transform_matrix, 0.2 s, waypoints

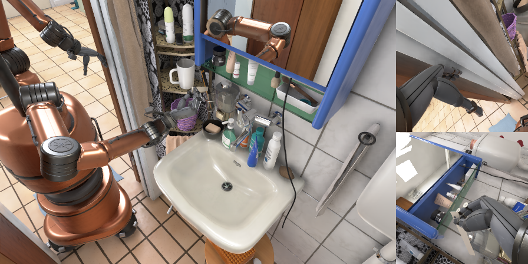R 418 -530 1157, 77 31 56, 35 -93 2, 0, tips 13 36 103, 22 44 105, 6 44 105, -8 35 47. L 296 -24 1076, 0 0 -100, -100 0 0, 81, tips 13 10 103, 18 -89 104, 3 -89 105, -11 -90 102. Camera -77 -1059 1680, 49 51 -71, 71 -70 0
right matrix: -0.532 0.355 0.769 0.418 -0.180 -0.935 0.307 -0.530 0.827 0.025 0.561 1.157; gripper: 0.000; thumb: 0.013 0.036 0.103; index: 0.022 0.044 0.105; middle: 0.006 0.044 0.105; ring: -0.008 0.035 0.047
left matrix: 0.000 -1.000 0.000 0.296 -1.000 0.000 0.000 -0.024 0.000 0.000 -1.000 1.076; gripper: 0.081; thumb: 0.013 0.010 0.103; index: 0.018 -0.089 0.104; middle: 0.003 -0.089 0.105; ring: -0.011 -0.090 0.102

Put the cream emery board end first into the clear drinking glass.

right matrix: -0.531 0.355 0.769 0.419 -0.182 -0.934 0.306 -0.530 0.827 0.023 0.561 1.157; thumb: 0.017 0.065 0.086; index: 0.015 0.028 0.097; middle: 0.003 0.028 0.095
left matrix: -0.001 -1.000 0.000 0.296 -1.000 0.001 0.000 -0.024 0.000 0.000 -1.000 1.075
